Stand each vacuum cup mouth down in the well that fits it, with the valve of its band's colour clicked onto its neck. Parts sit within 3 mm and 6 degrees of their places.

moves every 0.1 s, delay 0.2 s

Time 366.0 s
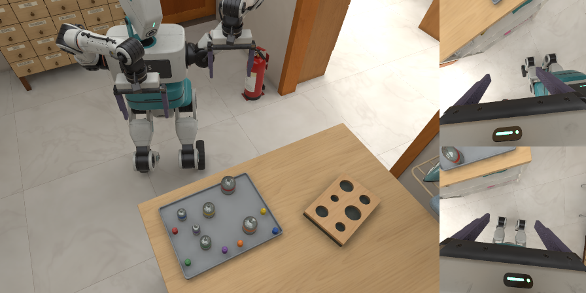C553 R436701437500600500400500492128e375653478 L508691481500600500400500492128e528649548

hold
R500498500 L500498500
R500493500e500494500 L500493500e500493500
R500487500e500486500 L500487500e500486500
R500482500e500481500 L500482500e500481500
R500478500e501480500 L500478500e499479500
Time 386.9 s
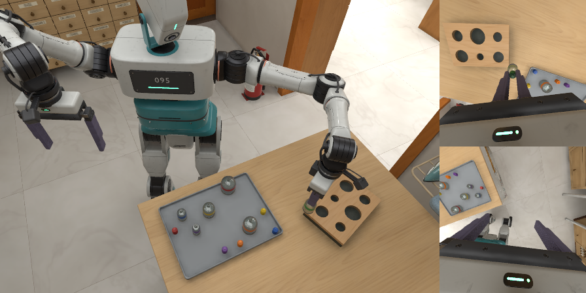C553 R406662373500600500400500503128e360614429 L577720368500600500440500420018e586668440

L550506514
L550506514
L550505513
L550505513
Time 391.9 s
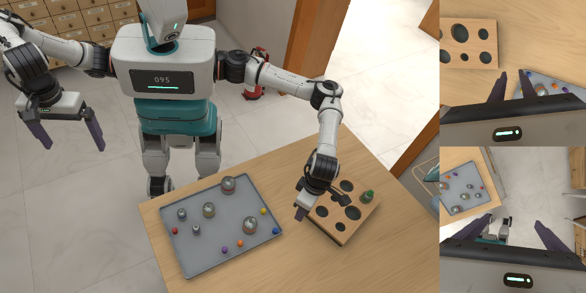C553 R406662373500600500400500503128e359613429 L563731360501600500440501420034e582670432

L448504482
L448505482
L451505483
L457504485
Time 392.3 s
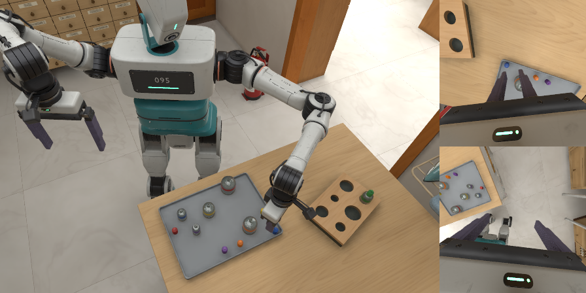C553 R406662373500600500400500503128e360614429 L540733352501600500440501420034e573671418

L468503489
L479502493
L490501497
hold
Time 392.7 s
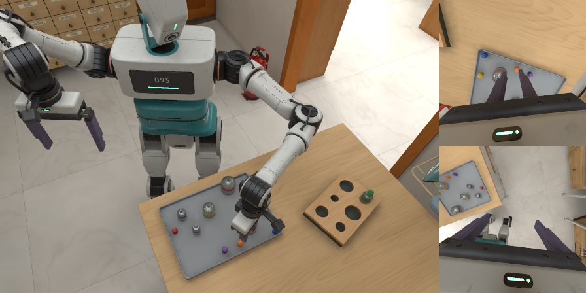C553 R406662373500600500400500503128e360614429 L521734345501600500440501420034e562672407

hold
hold
hold
L499508500500502500500
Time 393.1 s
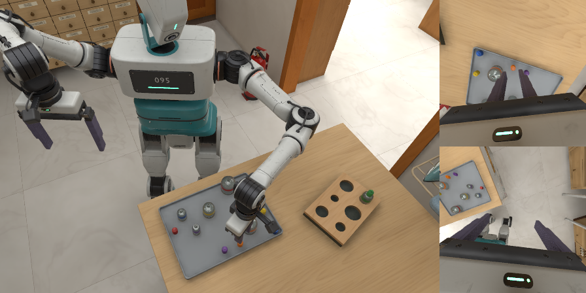C553 R406662373500600500400500503128e360614429 L518735344500600500440500420034e561672406

L499517500500504500500
L499527500500505500500
L499533499500506500500
L499530499
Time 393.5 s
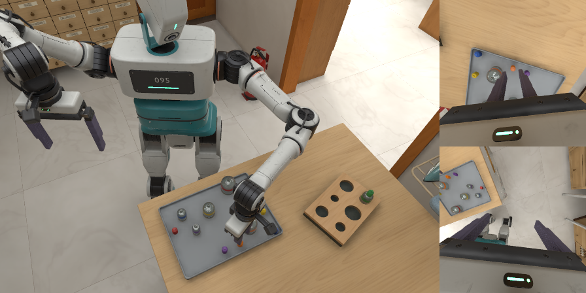C553 R406662373500600500400500503128e360614429 L518738344500600500438500422034e560673406

L500522500
L500515501
L500509500
L500505500
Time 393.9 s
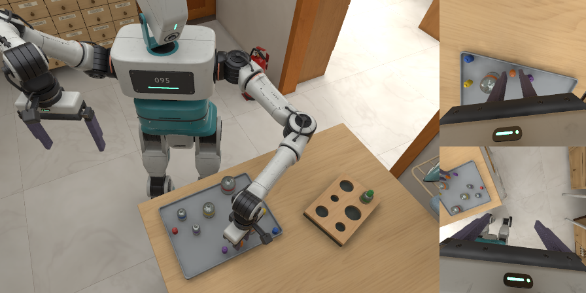C553 R406662373500600500400500503128e360614429 L518751344501600500434501425034e560678406

hold
hold
hold
L500499500500500500466
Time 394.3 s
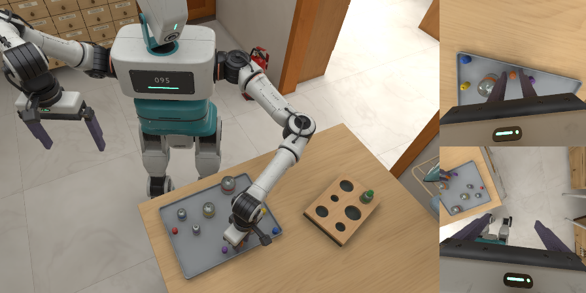C553 R406662373500600500400500503128e360614429 L518754344500600500434500425034e560680406

hold
hold
hold
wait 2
L500496500
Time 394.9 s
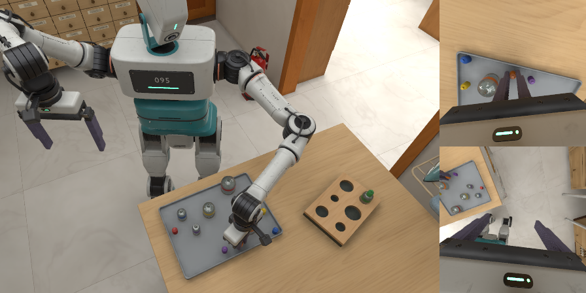C553 R406662373500600500400500503128e360614429 L518753344500600500434500425018e560680406

L500487500
L500475500
L501462501
L504457506
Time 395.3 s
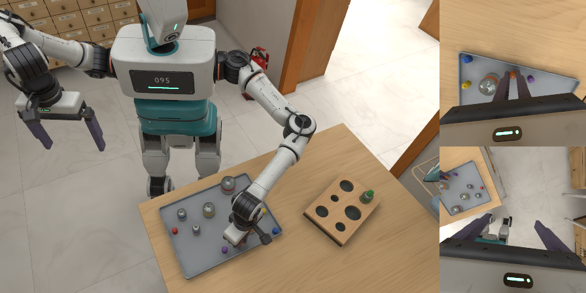C553 R406662373500600500400500503128e360614429 L518751344500600500434500425018e560678406

L509460514
L514472522
L517488527e523494520
L516499525e521497520
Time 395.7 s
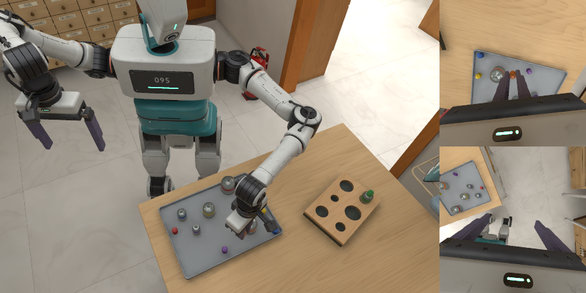C553 R406662373500600500400500503128e360614429 L520734347501600500434500425018e563672408

L512502518
L507502511
hold
hold
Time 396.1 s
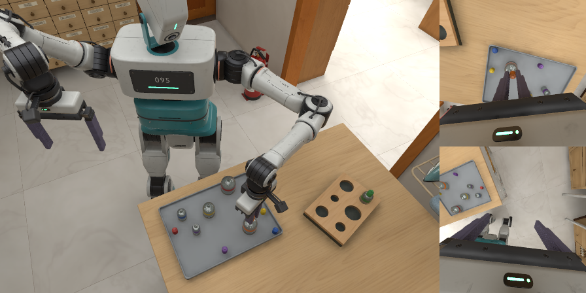C553 R406662373500600500400500503128e360614429 L526731357500600500434500425018e572670417

L500500500
hold
L500503500
L499508499
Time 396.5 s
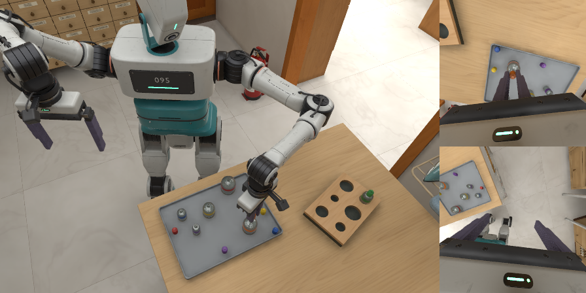C553 R406662373500600500400500503128e359614429 L527731359500600500434500425018e573670417

L498510499
L498510499
L499509499
L500509500
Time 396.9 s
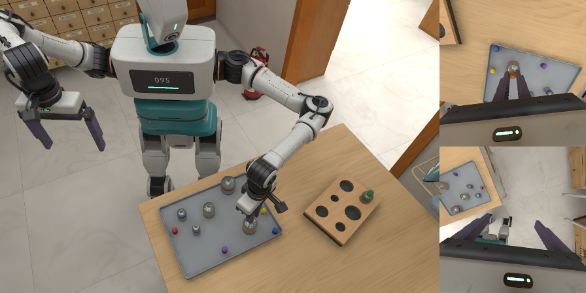C553 R406662373500600500400500503128e359614429 L527734358501600500434501425018e572671417

L500509500
L500508500
L500510500
L500511500
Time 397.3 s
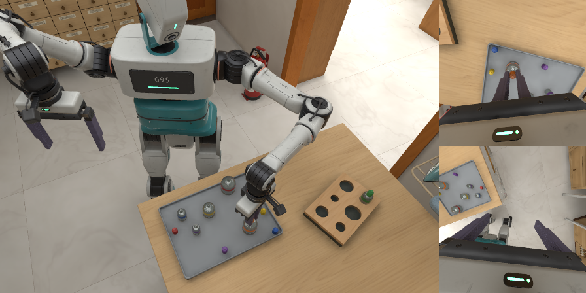C553 R406662373500600500400500503128e360614429 L526737358501600500434500425018e572673417

L500513500
L500515500
L500512500
hold
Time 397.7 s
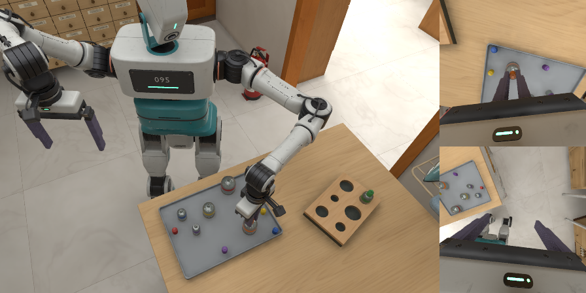C553 R406662374500600500400500503128e359614429 L526739358501600500434500425018e572673417

hold
L500503500
L501492501
L507477503
L515466506
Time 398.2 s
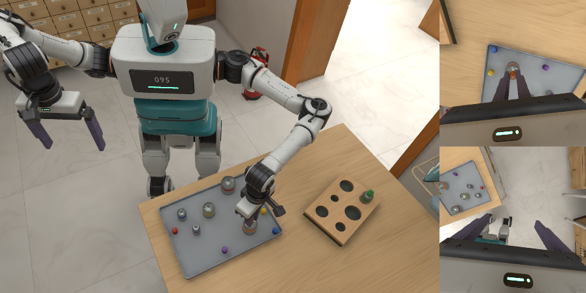C553 R406662373500600500400500503128e359614429 L526739358501600500434501425018e572673417

L528471513
L540482517
L547492520
L549497521
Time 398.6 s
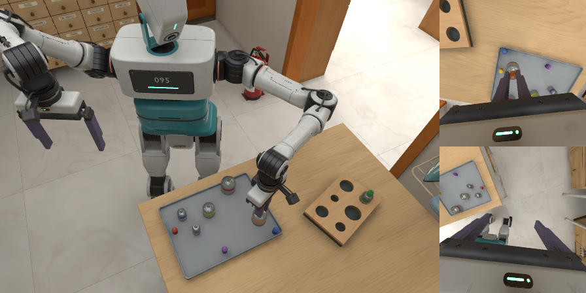C553 R406662373500600500400500503128e360614429 L536727362500600500434500425018e576670422

L549500521
L548500520
L548500520
L549499521
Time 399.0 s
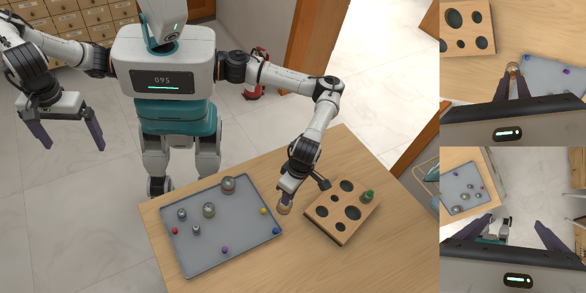C553 R406662373500600500400500503128e359614429 L557726372500600500434500425018e585670439

L549499521
L549500520
L549500520
L549499521
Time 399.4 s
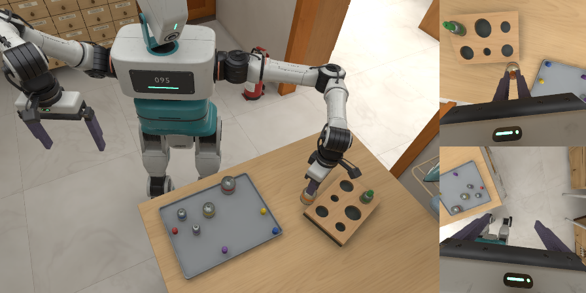C553 R406662373500600500400500503128e359614429 L579726381500600500434500425018e590670453

L548499521
L547500520
L545500518
L540500517
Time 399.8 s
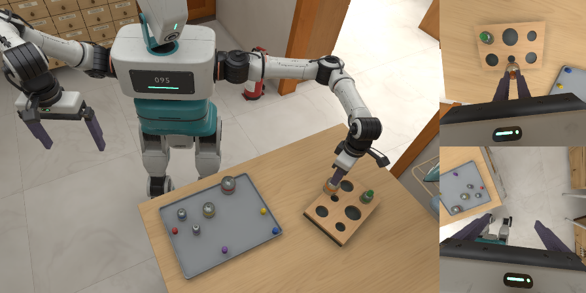C553 R406662373500600500400500503128e359614429 L601726391500600500434500425018e591669464

L530500513
L519499508
L509499503
hold
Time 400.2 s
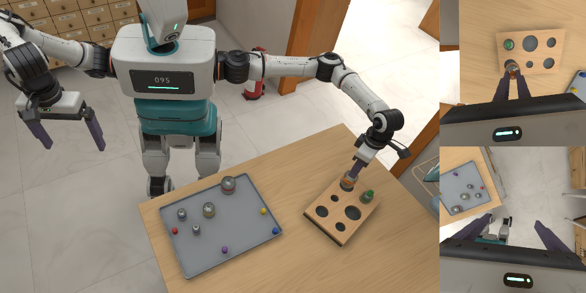C553 R406662373500600500400500503128e359614429 L616726398500600500434500425018e591669467

hold
hold
hold
L499507500
L499513500
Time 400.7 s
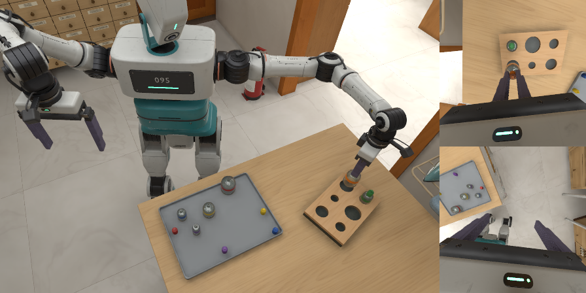C553 R406662373500600500400500503128e360614429 L618726398501600500434500425018e591669468

L500514501
L500512500
L500510500
L500510500
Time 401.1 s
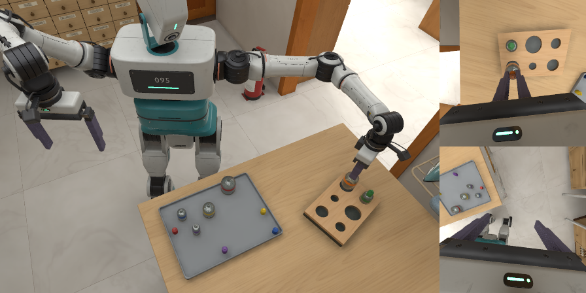C553 R406662373500600500400500503128e360614429 L618730398500600500434500425018e591669468

L500510500
L500508500
L500504500
hold
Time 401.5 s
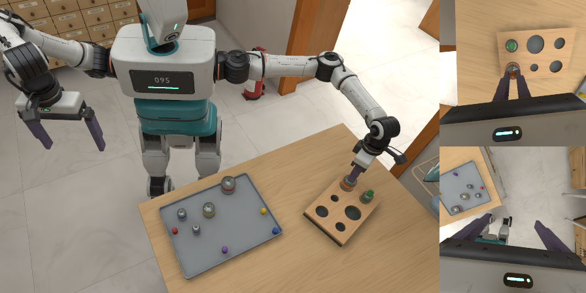C553 R406662373500600500400500503128e360614429 L618735398500600500434501425018e591669468

hold
L500501500500500500516
hold
hold
hold
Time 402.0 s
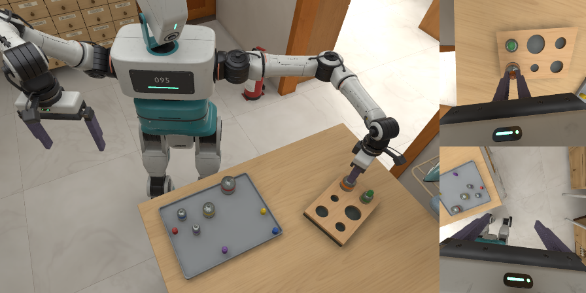C553 R406662373500600500400500503128e359614429 L618736398501600500434500425018e591669469

L500499500
L500490500
L499481499
L491476497
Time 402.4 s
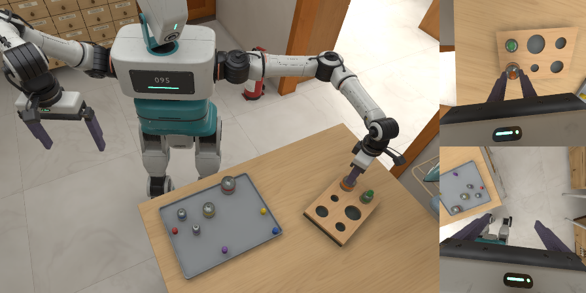C553 R406662373500600500400500503128e359614429 L618736398501600500434500425034e591669469

L480476495
L467486491500499500500
L455497488500497501500
L450502486500497501500
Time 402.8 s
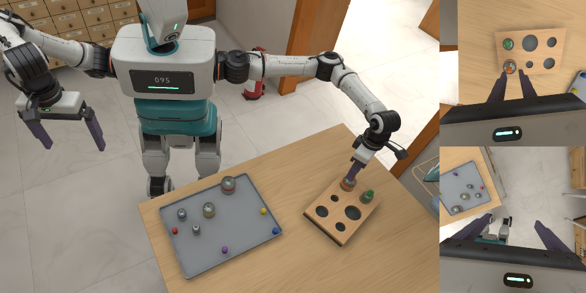C553 R406662373500600500400500503128e360614429 L613726397501600500434500425034e591668468

L449503486500498500500
L448504486501498501500
L448504486500497501500
L449503486500497501500
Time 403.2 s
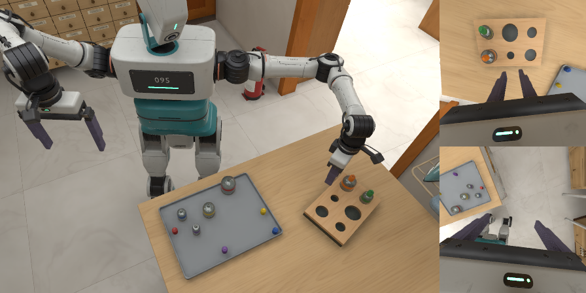C553 R406662373500600500400500503128e360614429 L592726391501600500437500422034e591669466

L449503487500498501500
L449504486500498501500
L449504486500497501500e494502469
L449503486e492501467
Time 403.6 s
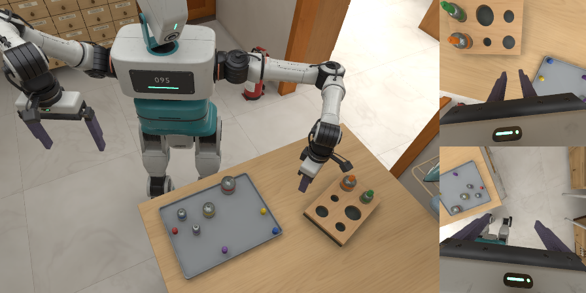C553 R406662373500600500400500503128e360614429 L569727384501600500440500420034e590670456

L449503486500498500500e488503464
L449503486500497500500e485503462
L449503486500497501500
L449503486500498501500
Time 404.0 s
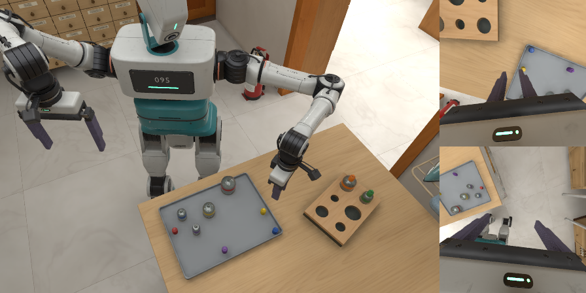C553 R406662373500600500400500503128e359614429 L546729378501600500443501418034e586672440

L449504487500498501500
L449504486499498501500
L449503486499498500500
L449503486500497500500
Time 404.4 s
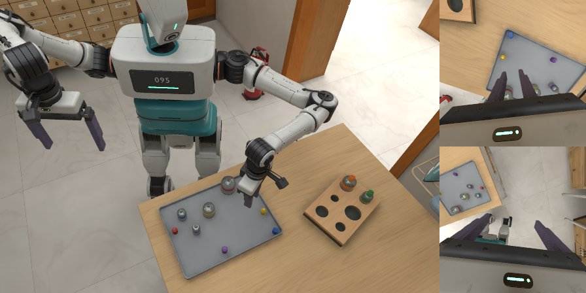C553 R406662373500600500400500503128e360614429 L523730371501600501447501415034e577673423

L449503486500497501500
L449503486499498501500
L449503486499498500500
L449503486499498500500
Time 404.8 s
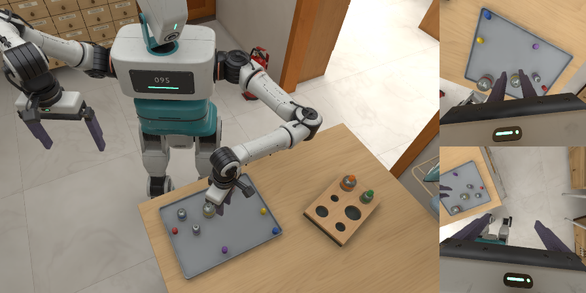C553 R406662373500600500400500503128e360614429 L500732365501600501450501413034e561675407

L449504487499498501500
L453503487499497501500
L458503488
L469502492499499501500
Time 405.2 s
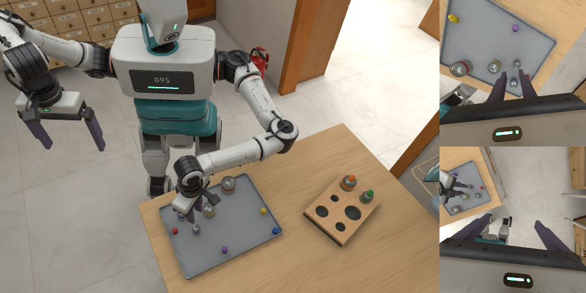C553 R406662373500600500400500503128e360614429 L478733359501600501453501412034e542675396

L480501495
L491500497
L498500499500500500500
hold
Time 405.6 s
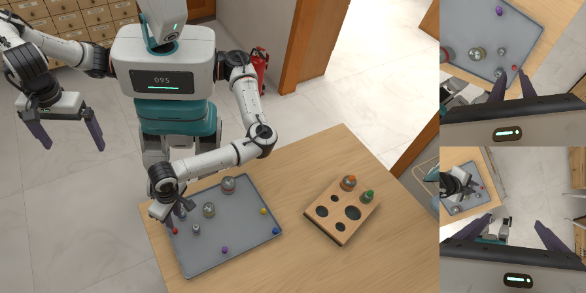C553 R406662373500600500400500503128e360614429 L463734355500600500455500411034e528675392

hold
L501508499
L501517499
L501526499
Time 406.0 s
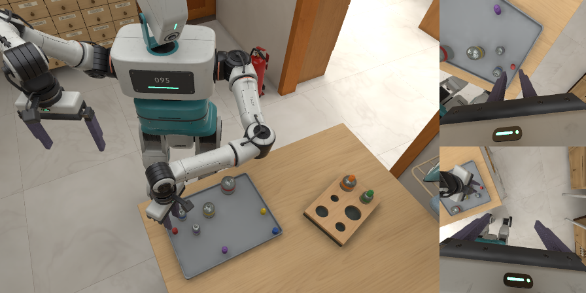C553 R406662373500600500400500503128e360614429 L463734354501600500455501411034e527675391

L500531500
L500528500
L500521500
L500514500
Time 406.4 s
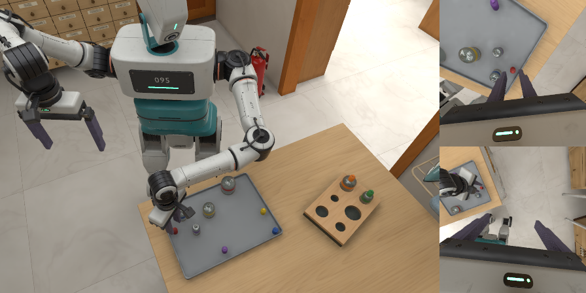C553 R406662373500600500400500503128e359614429 L463745354501600500455501410034e527680392

L500508500
L500504500
hold
hold
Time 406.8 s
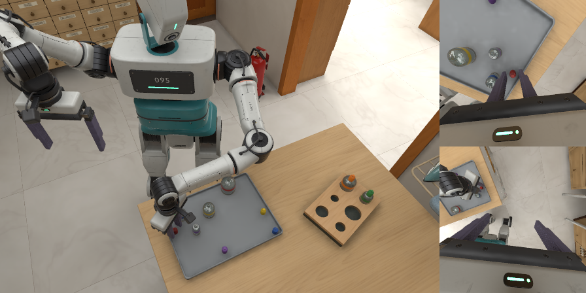C553 R406662373500600500400500503128e359614429 L463752354500600500455500411034e527683392

hold
L500500500500500500466
hold
hold
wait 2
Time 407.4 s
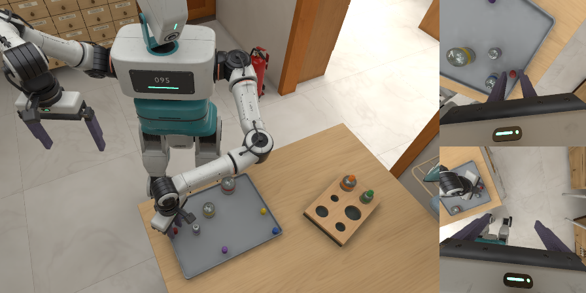C553 R406662373500600500400500503128e359614429 L463752354500600500455500411026e527684393

hold
L500494500
L500485500
L502472501
L504458503
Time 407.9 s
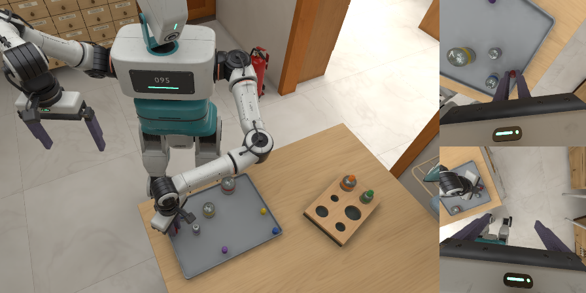C553 R406662373500600500400500503128e359614429 L463751354500600500455500411018e527683392

L511455511
L522463522
L532476530
L538489535
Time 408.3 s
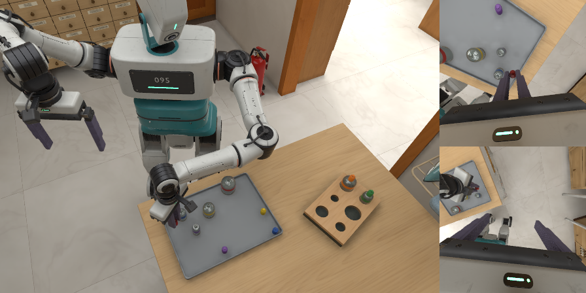C553 R406662373500600500400500503128e359614429 L465735356500600500455500411018e531676392

L541497537
L541500538
L541501539e543499527
L541502539e542499531
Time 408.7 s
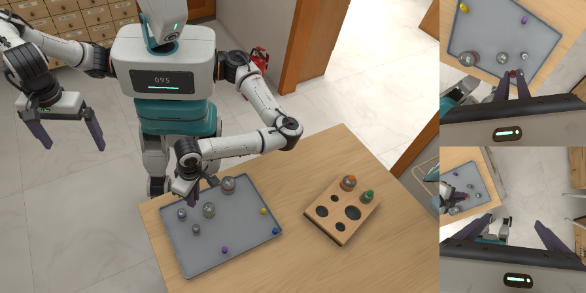C553 R406662373500600500400500503128e359614429 L481728371500600499455499411018e550674399

L539502537e539499533
L536502535
L530501528
L521500520
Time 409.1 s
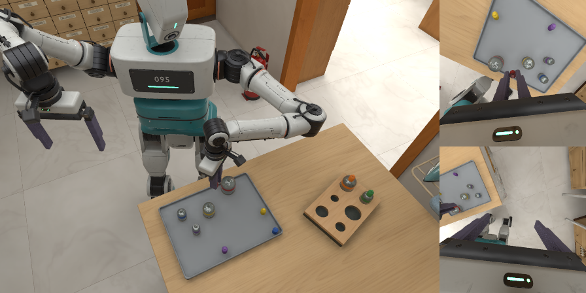C553 R406662373500600500400500503128e359613429 L499728388500600499455499411018e569673413

L512501512
hold
hold
L500500500
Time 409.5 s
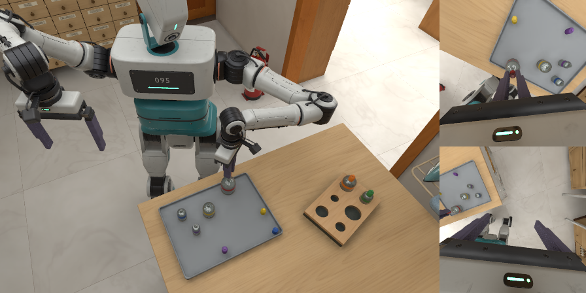C553 R406662373500600500400500503128e360614429 L508728397500600500455500411018e577673424

hold
L500503499
L499508498
L499510499
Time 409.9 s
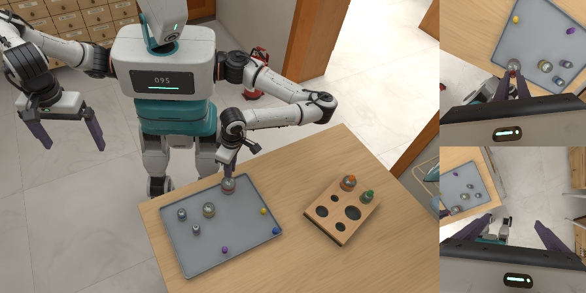C553 R406662373500600500400500503128e360614429 L509729397500600500455500411018e577673424

L500510499
L500509499
L500508500
L500509500
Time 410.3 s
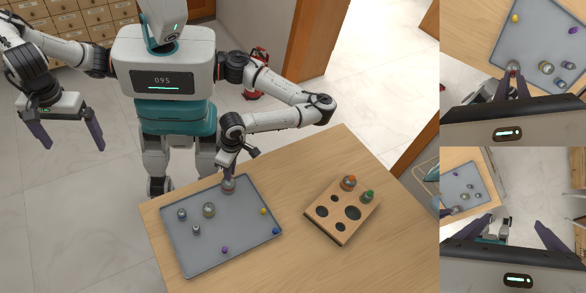C553 R406662373500600500400500503128e360614429 L508733397501600500455501411017e577675424

L500509500
L500510500
L500510500
L500512500
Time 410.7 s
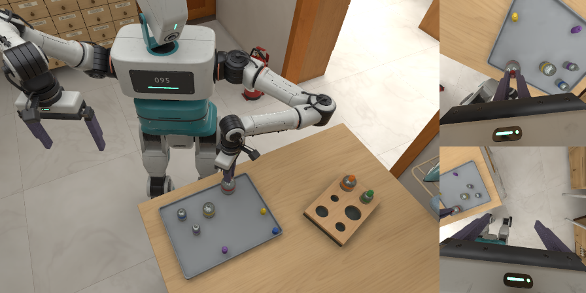C553 R406662373500600500400500503128e360614429 L508736397500600500455500411017e577676424

L500512500
L500512500
hold
hold
